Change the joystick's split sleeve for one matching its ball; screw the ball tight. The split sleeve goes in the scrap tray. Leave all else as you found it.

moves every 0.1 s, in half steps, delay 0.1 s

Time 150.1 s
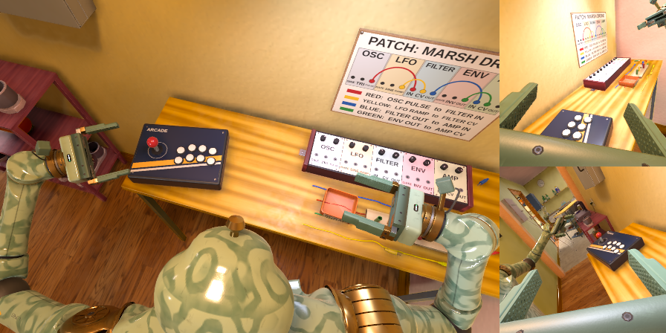C563 R549644305411511544546533583110e610698244 L420658344595506530526536410110e358680260

hold
B500503498
B501511493
R498498499 L498500499 B502522485
B504533478
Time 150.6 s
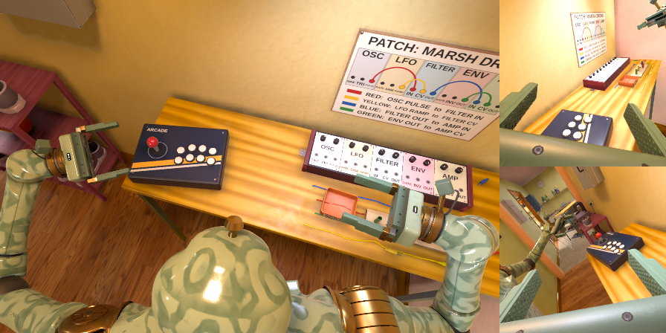C563 R548644304412511546546533582110e609698243 L419658345595506529525536410110e357680261

B505543471
B506551466
B507557462
B508561459
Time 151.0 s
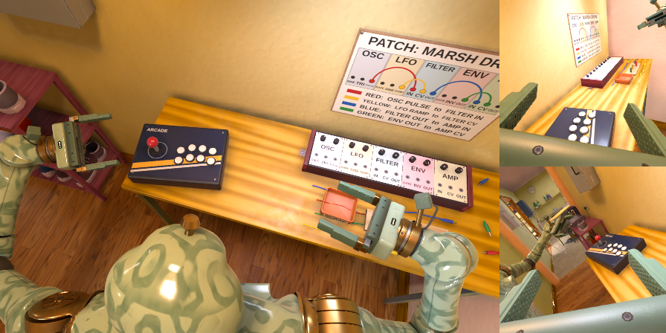C563 R536644300416511553553533578110e594698235 L411658352598506521517536408110e344680272

B508562458
B508561459
B508559461
B507554464
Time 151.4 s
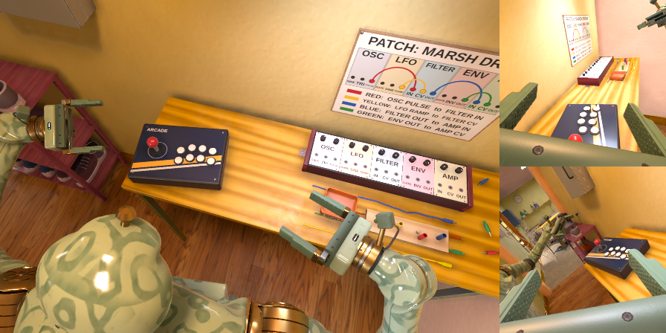C563 R519643296423511563562533571110e569698224 L401658362599506509506536407110e325680291

B506547468
B504538474
B503528481
B502518488
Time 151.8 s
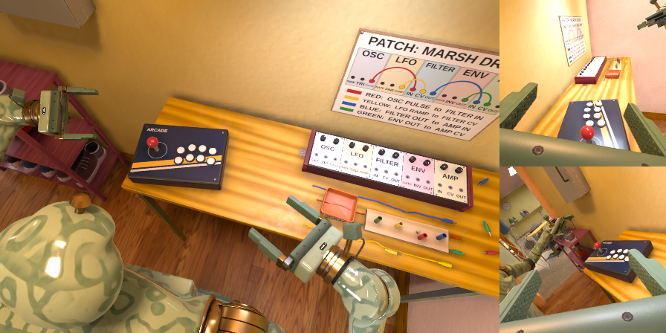C563 R507643294429511569568533565110e549698218 L395658371600506500498536407110e313680308

hold
hold
hold
hold
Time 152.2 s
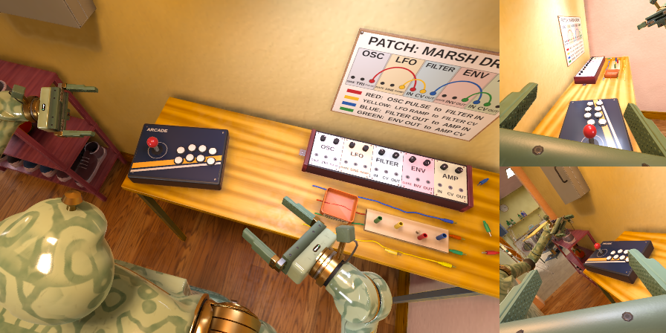C563 R506644294430511570569533564110e544698217 L395658372600506499496536407110e310680312

hold
L505504499503502506460
L513508498505506515460
L522516499508508526460
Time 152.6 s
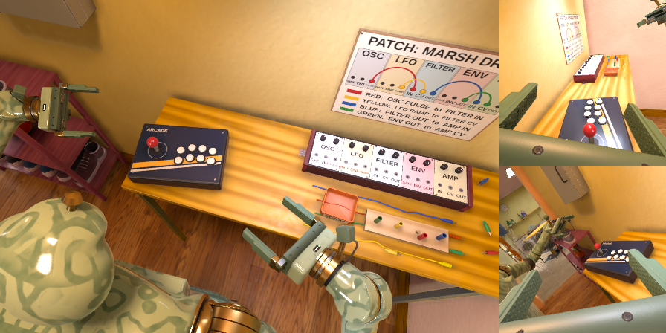C563 R506643294430511570569533564110e544698217 L396659372599511497493537407110e311679313

L526522499509510533500
L529522498511510537500
L529522498511512537460
L526524499511512537478
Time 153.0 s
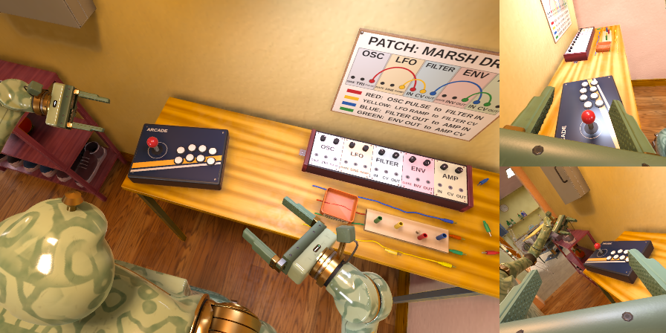C563 R506643294430511570569533564110e544698217 L401663372594532492478540411057e313675319

L525524501511512537500
L526522499512512535500
L526522499514512536500
L524524498513512538500
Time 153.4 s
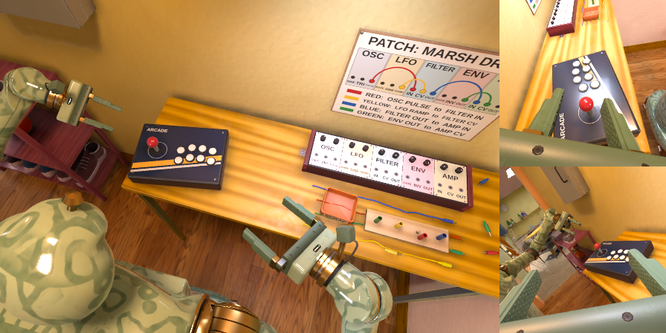C563 R506643294430511570569533564110e544698217 L408669372580559487458539418048e321668329

L523524500511512537500
L522524501511512537500
L522524501511512537500
L522524501513512538500
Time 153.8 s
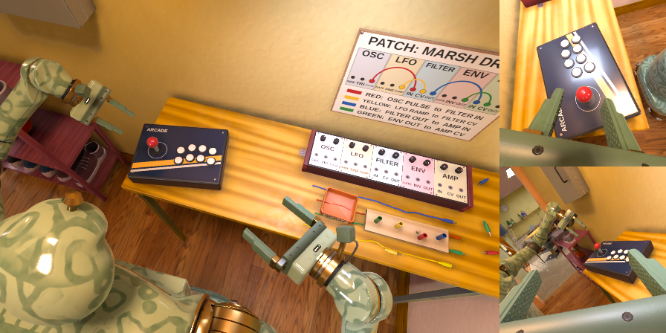C563 R506643294430511570569533564110e544698217 L413674372560579487441532426048e329661336

L521524500513512538500
L518524501512512535500
L518524501512512535500
L518524501511512537500
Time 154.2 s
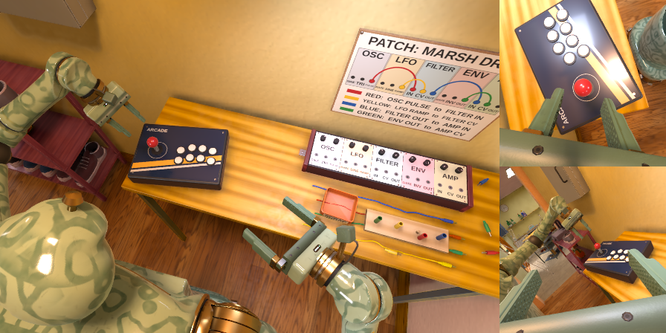C563 R506644294430511570569533564110e544698217 L416679372539591490429523433048e336655341

L517524503513512538500
L515526502514512536500
L512526503512510535500
L508520502509508528500
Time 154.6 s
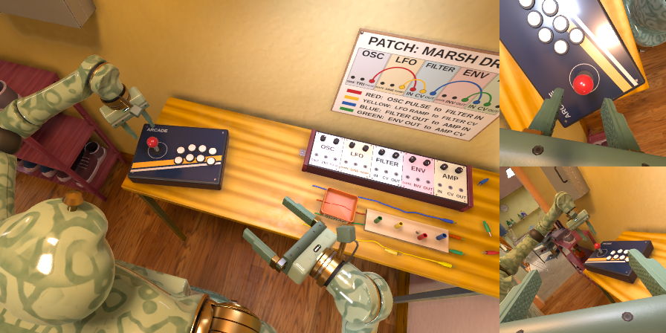C563 R506643294430511570569533564110e544698217 L420686373510599497419506442048e349646346

L506514501507506520500
L503508499503504511500
L501502498501502503500
hold
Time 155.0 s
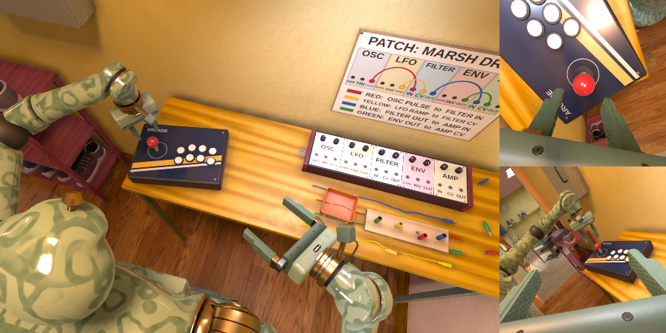C563 R506644294430511570569533564110e544698217 L421688373500600500417500444048e353644346

hold
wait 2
L499506497500506500500
L499514497500512500500
L500526496500520500500
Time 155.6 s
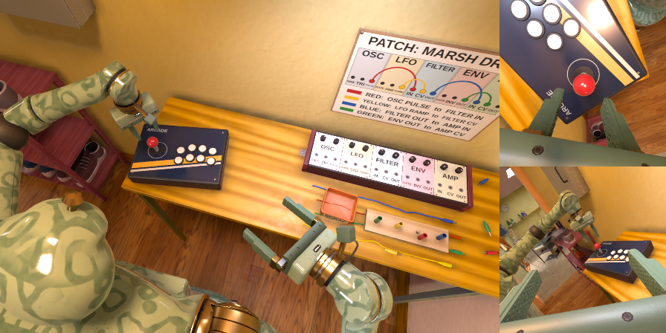C563 R506643294430511570569533564110e544698217 L421688373500600500416500446048e353644346

L502534497500526500500
L500540496500530500500
L499542497500532500500
L499542497500532500500
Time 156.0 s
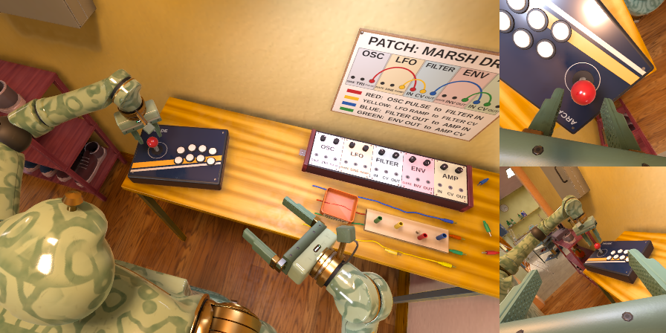C563 R506644294430511570569533564110e544698217 L421695373500600500408500461048e353647347

L500538500500530500500
L500530500500524500500
L500520500501516498500
L501508498501508498500
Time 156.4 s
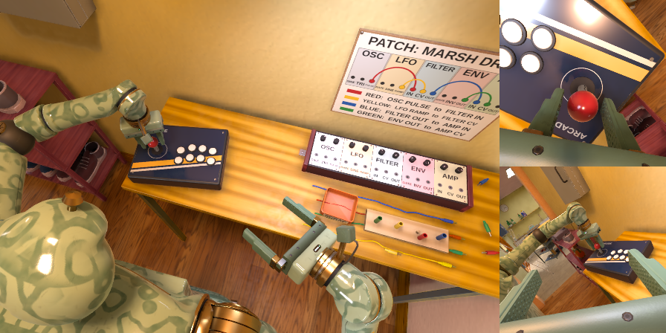C563 R506644294430511570569533564110e544698217 L421703373500600499402500483048e352651347

hold
hold
L498500499
L498500499500498500460
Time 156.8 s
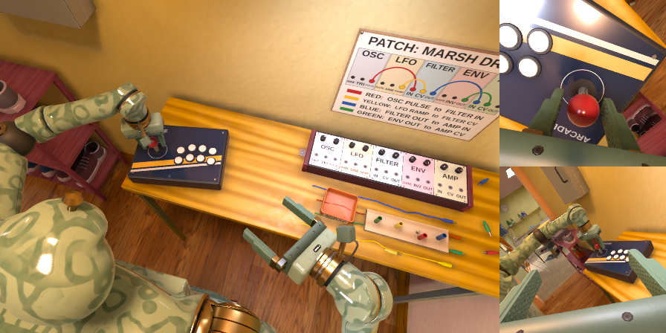C563 R506644294430511570569533564110e544698217 L421704372501600500401500485048e352651346

L498500499500492500460
L500498500500480500467
L500498500499442502500e503516499
L498498499501406503500
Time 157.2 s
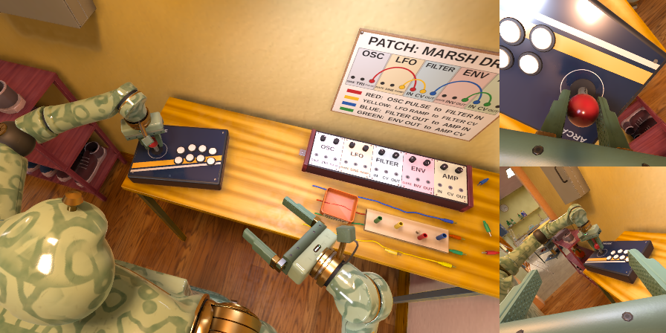C563 R506643294430511570569533564110e544698217 L421704372501600500406501466032e352653346

L498498499501386503500
L498498499499390502500
L498498499499430502500
hold
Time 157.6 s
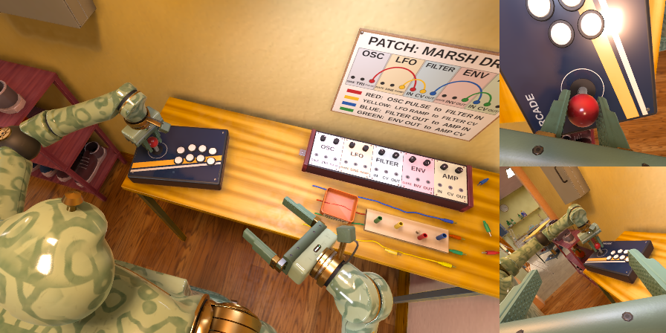C563 R506644294430511570569533564110e544698217 L421704372501600500447501415032e352656346

hold
hold
L498498499500492500500
L498498499500478500500
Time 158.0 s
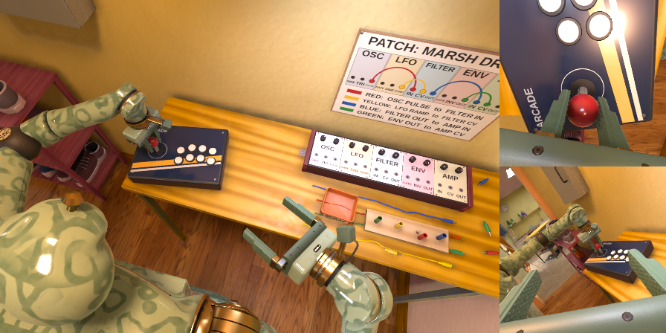C563 R506644294430511570569533564110e544698217 L421704372500600500451501413032e353657346

L498498499499444502500e503518499
L498498499499410502500
L498496499499392502500
L499496497500390500500
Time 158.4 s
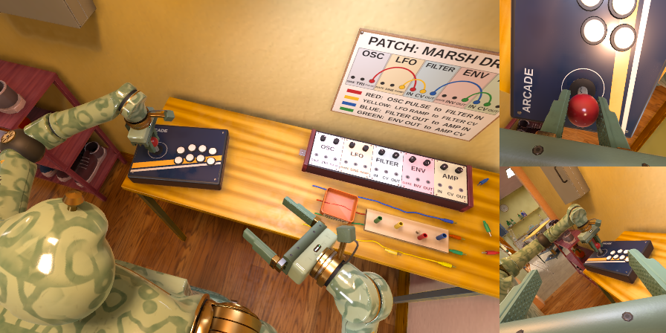C563 R506644294430511570569533564110e544698217 L421704372500600500496500400032e353660346

L499496497500388500500e500504500
L499496497500388500500e500496500
L499496497500388500500e500494500
L499496497499388502500
